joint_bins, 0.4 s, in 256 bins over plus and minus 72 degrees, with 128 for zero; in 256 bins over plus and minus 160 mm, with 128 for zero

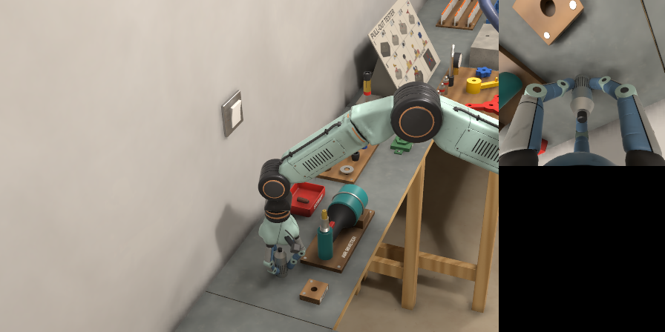R joints -26 49 69 -5 54 -1, 548 272 853, 1 0 -100, 87 49 1, 27, tips 0 -21 147, 19 11 147, -18 11 147. Torso joints 263. Base. Camera -221 1320 1983, 52 -66 -54, -81 -58 -8

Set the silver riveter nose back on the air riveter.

128 126 128 128 129 115 17 128 137 124 116 121 120 140 121 121 128 128 128 128
